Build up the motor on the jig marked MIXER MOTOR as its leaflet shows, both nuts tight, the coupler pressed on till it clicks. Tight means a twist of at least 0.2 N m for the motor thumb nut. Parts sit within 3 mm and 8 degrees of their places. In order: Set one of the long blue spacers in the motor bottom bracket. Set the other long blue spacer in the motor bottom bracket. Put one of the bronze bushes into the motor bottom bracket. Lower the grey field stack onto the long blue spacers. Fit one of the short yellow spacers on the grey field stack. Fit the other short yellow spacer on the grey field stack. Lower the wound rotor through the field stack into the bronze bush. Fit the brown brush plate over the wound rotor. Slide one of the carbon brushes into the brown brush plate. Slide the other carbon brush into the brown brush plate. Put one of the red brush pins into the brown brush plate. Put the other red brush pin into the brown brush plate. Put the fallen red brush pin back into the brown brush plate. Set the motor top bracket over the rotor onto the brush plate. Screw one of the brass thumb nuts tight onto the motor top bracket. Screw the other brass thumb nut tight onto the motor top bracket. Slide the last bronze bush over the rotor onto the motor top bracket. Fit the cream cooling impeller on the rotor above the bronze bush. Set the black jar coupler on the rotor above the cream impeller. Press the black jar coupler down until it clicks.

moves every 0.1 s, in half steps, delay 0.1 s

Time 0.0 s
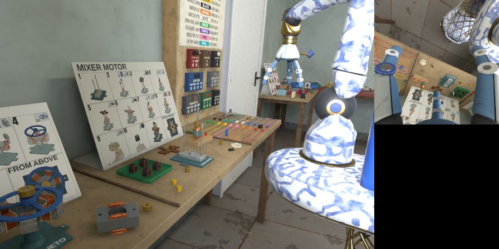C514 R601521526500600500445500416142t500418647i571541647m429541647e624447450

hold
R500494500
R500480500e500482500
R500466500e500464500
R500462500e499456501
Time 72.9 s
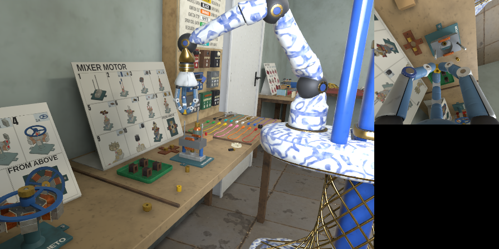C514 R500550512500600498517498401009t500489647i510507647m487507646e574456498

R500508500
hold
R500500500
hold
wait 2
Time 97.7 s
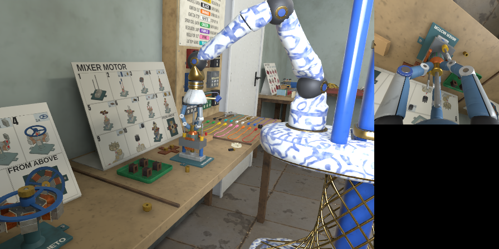C514 R509566507499600498449498414018t500484646i514508646m484509646e575458490

R501508502
R500508500
R500508500
R501508502
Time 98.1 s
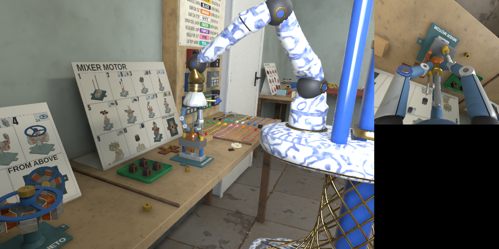C514 R509568507499600498449498414018t500484646i514508646m484509646e574459490

R501508502
R500506500
hold
Ri477488485m522486485
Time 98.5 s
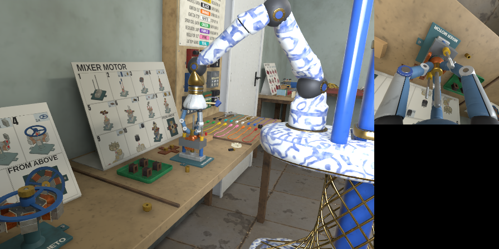C514 R509571507499600498449498414018t500484646i514508646m484509646e573460490

hold
hold
R500500500t500509496i488494494m512493494
Rt500501500i500499500m501500500
Rt500499500i501500500m499501500
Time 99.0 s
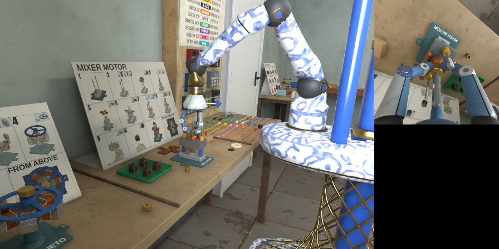C514 R509571507499600498449498414018t500484646i514508646m484509646e573460490

Rt500498500i501501500m499501500
Rt500498499i501501499m499501499
Rt500497500i502501500m498501500
Rt500491500i509505500m492504500
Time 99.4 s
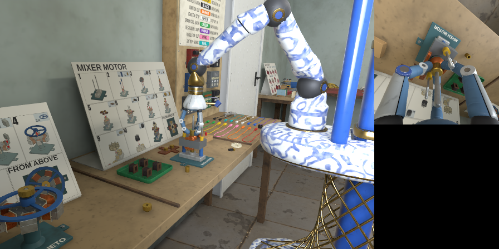C514 R509571507499600498449498414023t500481646i517509646m482511646e573460490

R503496500t500486500i513508500m488507500
R503474500t500482500i516509500m484509500
R500446500t500481500i516510500m483509500
R498418501t500481500i517510500m483510500e535474505
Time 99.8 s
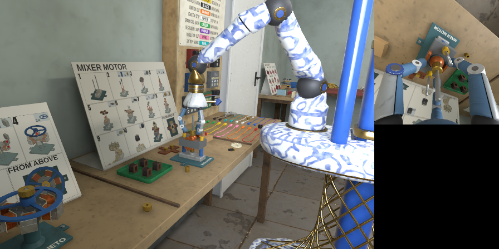C514 R509569507499600498449498414048t500468646i527516647m472517646e574459490

R495408507500502500500t500485500i514508500m486508500e535476505
R484428518503518497500t500490500m492505500
R470462532506538495500
R462500536507552492500
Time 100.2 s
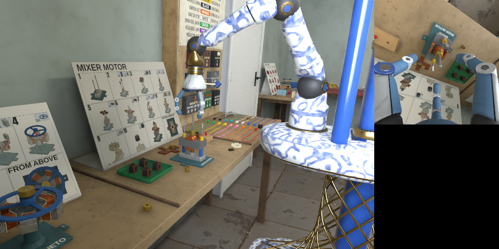C514 R508552509499600499445499417087t500449646i544525647m455526646e580454491

R464526535507558492500
R466538535508562491500
R468542534508562491500
R468542534505560491500e439564498
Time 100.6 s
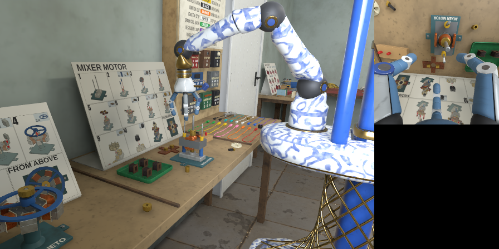C514 R500556517507600504413508451090t500447646i546526647m454527646e569464489

R468542534502560490500
R470544532502562490500
R471544531502562490500
R473546530500562490500
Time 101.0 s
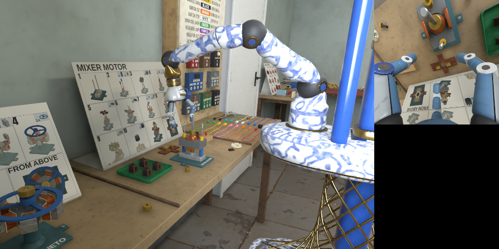C514 R493566524517599501402517495090t500447646i546526647m454527646e555478491

R474548529497560490500
R479552525497560490500
R485554520497558493500e470560540
R492554512496538495500
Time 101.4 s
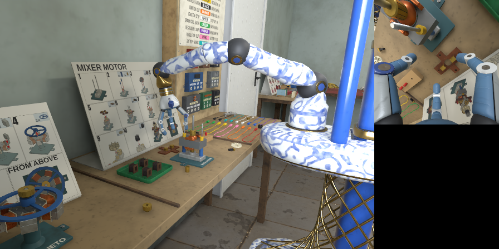C514 R489576530524597491411526537090t500447646i546526647m454527646e546493501

R497546505499516498500
R498526501
R499510498498502501500
R500500500
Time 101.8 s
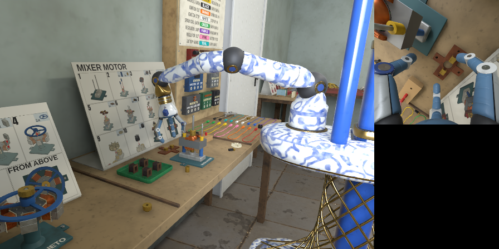C514 R488584531524596487417528548090t500447646i546526647m454527646e543500505

hold
hold
hold
hold
R500514503
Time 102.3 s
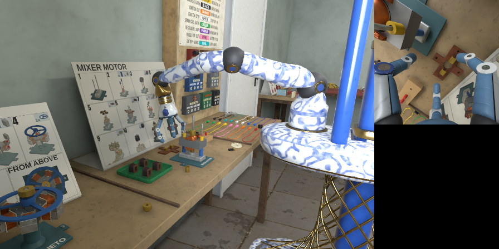C514 R488584531524596486417528548090t500447646i546526647m454527646e543500505

R500530503500502500500
R500538503
R501536504
R500528503
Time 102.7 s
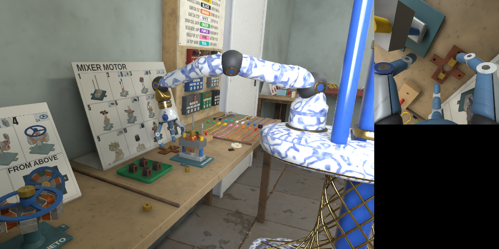C514 R488590531524596486417528549090t500447646i546526647m454527646e542503506

R500520500
R500510500
hold
hold
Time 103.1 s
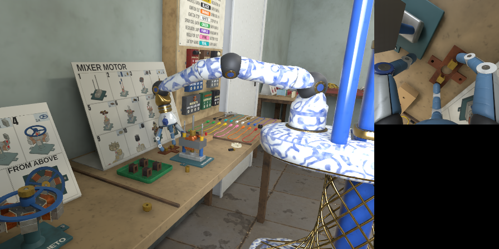C514 R488594531524596486417528549090t500447646i546526647m454527646e541506507

hold
Rt500506500i495497500m505497500
Rt500512500i490495500m510494500
Rt500512500i490494500m511494500
Rt500502500i498499500m502498500
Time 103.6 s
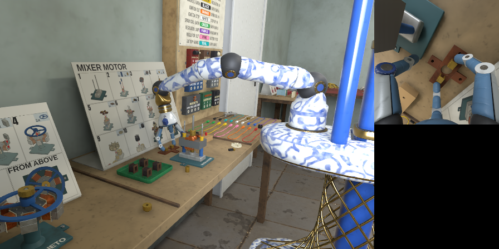C514 R488594531524596486417528549076t500455646i540523647m460523646e541505507

Rt500503500i494497499m506497500
Rt500505499i490495498m510495498
Rt500508499i488494498m511494498
Ri489495498
hold
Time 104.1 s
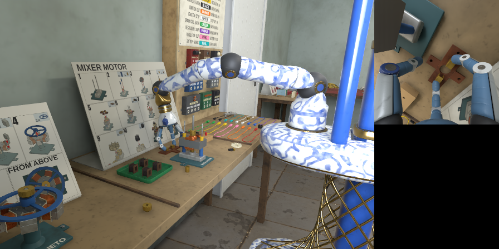C514 R488594531524596486417528549066t500462646i538519646m462519646e541505507

hold
hold
hold
R502474499
R502444499
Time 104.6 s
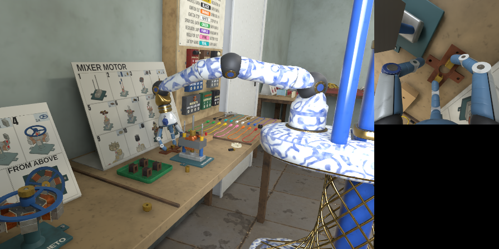C514 R488594531524596486417528549064t500464645i537518646m462518646e541506507

R500418500e512460493
R501402502e513456494
R503394497
R509392492
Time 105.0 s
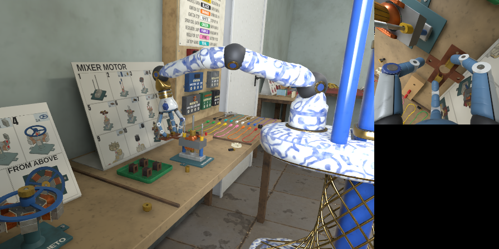C514 R488576531523596486417527549064t500464645i537518646m462518646e544497505

R519396479
R534404465
R549418450
R561432438e556432442
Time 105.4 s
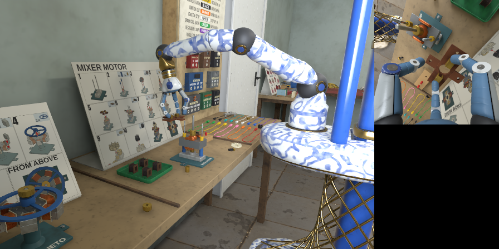C514 R493554526523596486417527549064t500464645i537518646m462518646e550484502

R566442432e562436440
R567452430499500498500e565442447
R564480436
R554512443
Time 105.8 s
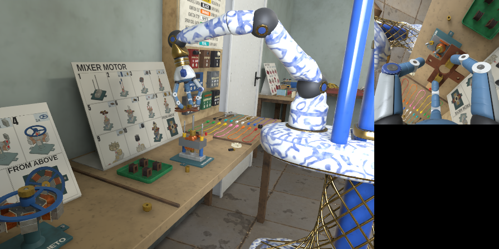C514 R506543512523596485417527549064t500464645i537518646m462518646e563469489

R532534466
R513540487500500497500
R502528499
hold
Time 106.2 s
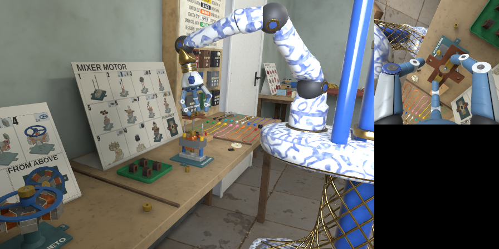C514 R512549505524596485417528549064t500464645i537518646m462518646e569466484

hold
hold
hold
hold
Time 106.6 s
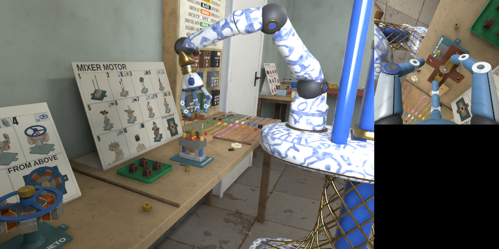C514 R512550505524596485417528549064t500464645i537518646m462518646e569466484

hold
hold
hold
R500502500
R500506500501500502500
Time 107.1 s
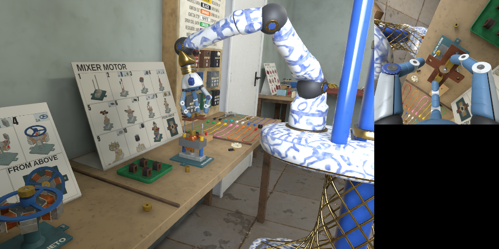C514 R512550505524596485417528549064t500464645i537518646m462518646e569466484

R499508498503500503500
R499508498504500505500
R500508500
R500510500
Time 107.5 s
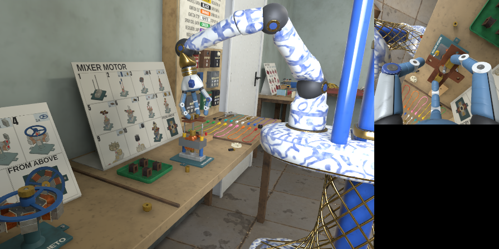C514 R512552505522597487417526549064t500464645i537518646m462518646e569466483

R500510500
R500510500
R502508499
R500508500
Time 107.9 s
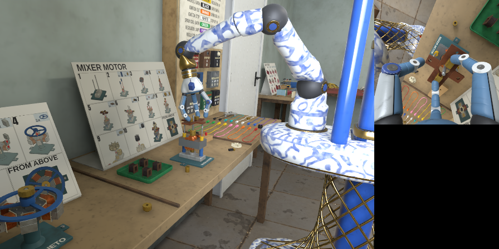C514 R512555505522597487417525549064t500464645i537518646m462518646e569467483

R500510500
R500510500
R500506500
R500502500
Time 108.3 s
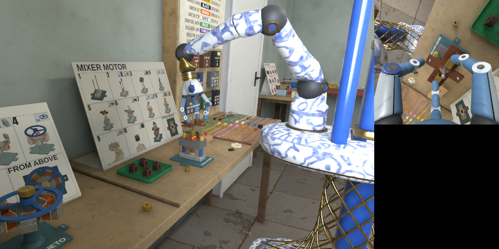C514 R512557505522597487417526549064t500464645i537518646m462518646e568468482

hold
hold
hold
hold
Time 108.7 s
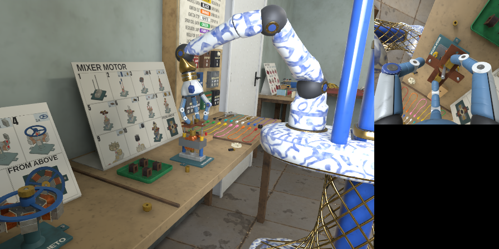C514 R512557505522597487417525549064t500464645i537518646m462518646e568468482

R501512502
R500526500e491514492
R500534500e488518489
R500538500
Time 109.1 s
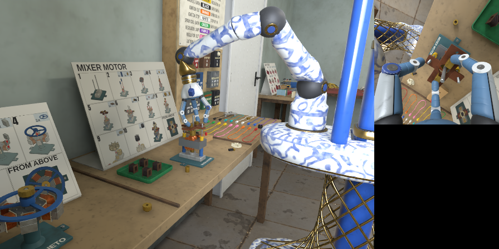C514 R512560505522597487417526550064t500464645i537518646m462518646e567469482

R501534502
R500524500
R500512500
hold
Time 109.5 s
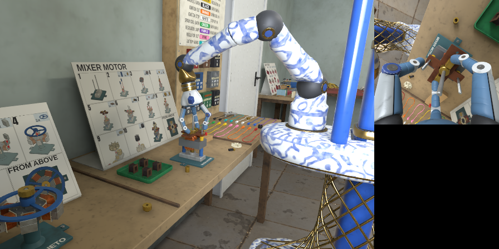C514 R512567505522597487417526550064t500464645i537518646m462518646e565472481

hold
hold
hold
hold
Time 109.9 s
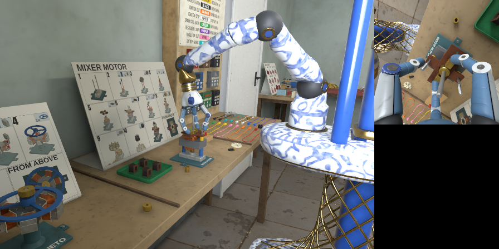C514 R512567505522597487417525550064t500464645i537518646m462518646e565472481

hold
R500500500t500498500i491499499m509499499
R500502500t500494501i497502500m504502500
Rt500489501i503505500m498505500
Rt500489501i505506500m496506500
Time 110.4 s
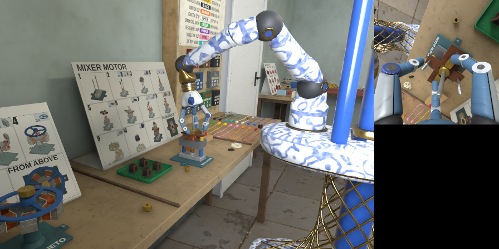C514 R512567505522597487417525550065t500462646i538518646m462518646e565472481

Ri505506500m495506500
R500496500t500496500
R501482502i501501500m498501500
R503470500
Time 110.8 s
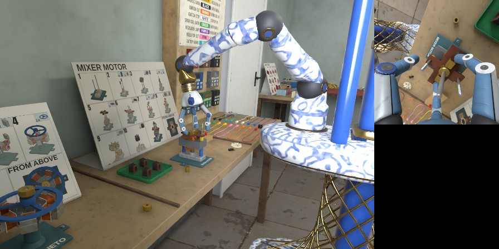C514 R512567505522597487417525550080t500452647i542524646m458524646e565472481

R503476500
Rm501500500
hold
hold
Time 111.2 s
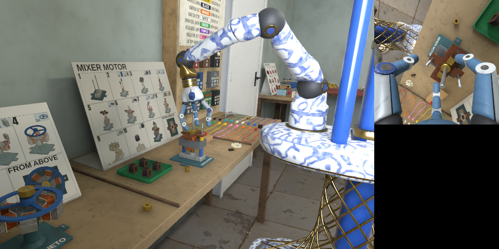C514 R512563505522597487417525549082t500451646i543525646m457525646e566470481

R500474500t500503500i498499500m502499500
R500446503t500508500i493496500m507496500
R500422513500498500500t500512500i490494500m510494500e520474509
R501418530501494502500t500512500i490494500m510494500
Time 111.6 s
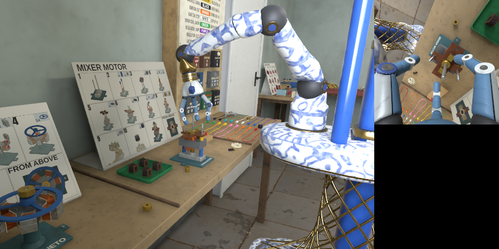C514 R512556506522597487417525549074t500456646i539523647m461523646e568468482

R501450561503488503500t500512500i490494500m510494500
R503490593503480503500t500512500i490494500m510494500
R502520604504476505500t500512500i490494500m510494500
R502536604503476507500t500512500i490494500m510494500e475510533
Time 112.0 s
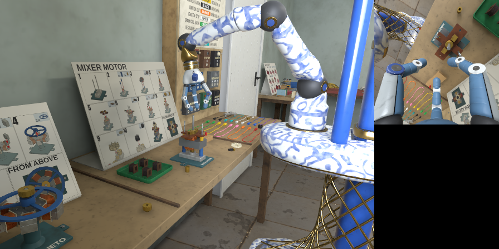C514 R513548521520597491411522540046t500471647i528516647m472516647e569464488

R503542603503478507500t500505500i489494500m510494500e471514534
R502542604503478507500t500505500i495498500m504497500e472516541
R502540601503476507500t500503500i495497500m505497500e472516545
R502542601503476507500t500504499i497498498m503498498e473516550
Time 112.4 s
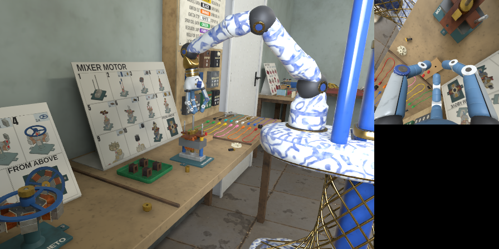C514 R513557543516599496405517525026t500480647i518511647m482510647e563466496

R502540601502478509500t500506498i492495497m508496497e473518555
R503540603502478509500t500501500i499499500m501500500
R503540603502476509500t500502499i496498499m504498499
R503540603501476507500t500498501i503502502m498501502
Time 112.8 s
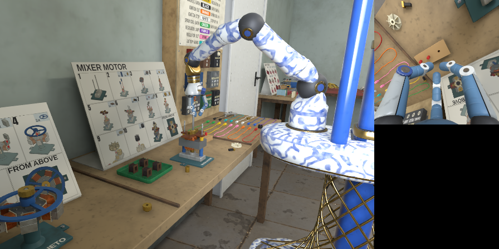C514 R514566564511599499401511508016t500484646i513508645m486508645e558470508

R502542604501478507500i502501501
R502542601502478509500t500498501e481534569
R502540601502476509500
R504542600501476507500
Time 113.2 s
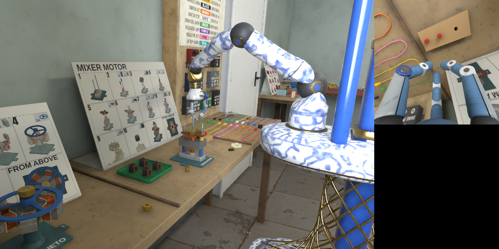C514 R514574584507600500400507494018t500483646i515509646m485509647e554477524

R501548594499478508500
R502554578499480508500
R501552548499486506500
R500546523501492504500
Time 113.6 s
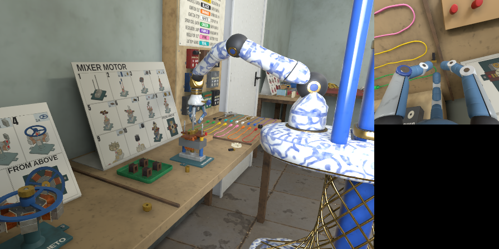C514 R515585605501600500403501476019t500482646i515509646m485509647e553486541

R499528506
hold
R500500500500500500500
hold
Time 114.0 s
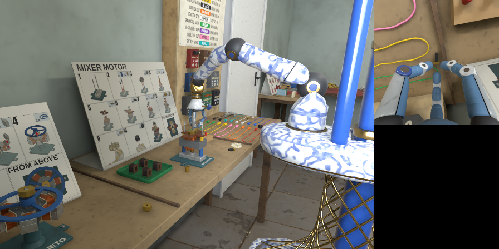C514 R515590606500600500404500474019t500482646i515509646m485509647e552489545

hold
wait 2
R500506500
R501512502
R501516502
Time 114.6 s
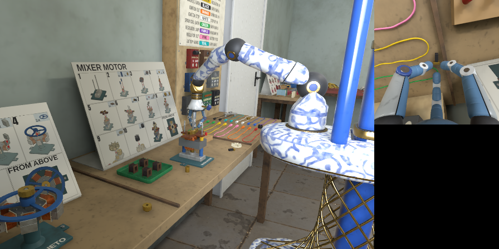C514 R515591606500600500404500474019t500482646i515509646m485509647e552490545

R501516502500502500500
R501516502
R501514504e494512499
R506512508
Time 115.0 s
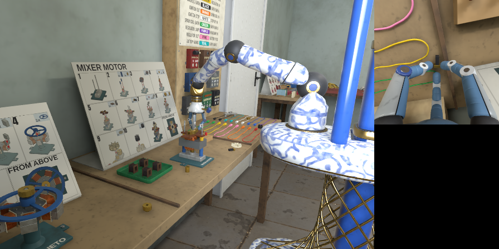C514 R515594607500600500403500474019t500482646i515509646m485509647e552492546

R508508509
R510504510
R510500510
R508498507
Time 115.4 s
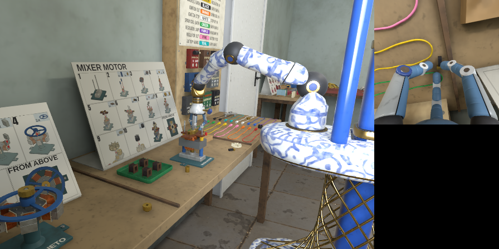C514 R517596609500600500403500474019t500482646i515509646m485509647e552493547

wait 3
R500500500
hold
hold
R499502496500492500500
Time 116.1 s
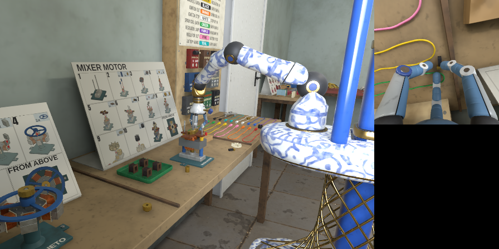C514 R518596609500600500403500474019t500482646i515509646m485509647e552493547

R497502493500486500500
R497506493500488500500
R496508495
R499506498500498500500
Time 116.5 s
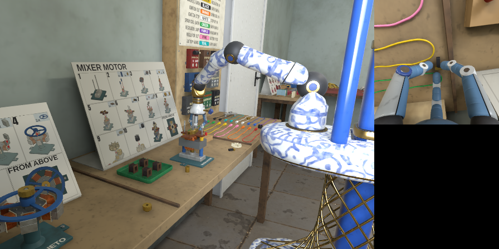C514 R517596608500600500405500468019t500482646i515509646m485509647e552493547

hold
hold
hold
Rt500504500i496498500m504497500
hold
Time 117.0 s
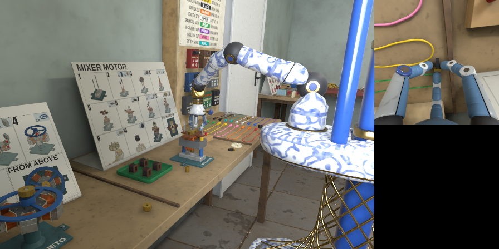C514 R517598608500600500406500467019t500482646i515509646m485509647e552493547

Rt500505500m505497500
Rt500505500i496498500m505497500
Rt500504500i499500500m501500499
Rt500501500i498499499m503499499
